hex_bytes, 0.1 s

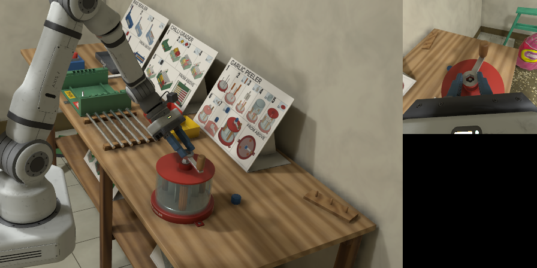R 25 739 1288, 66 65 -38, -51 3 -86, 32. Camera 933, 4 47 88, 100 -9 0

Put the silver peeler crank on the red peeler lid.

7F98028118127C181AFFF
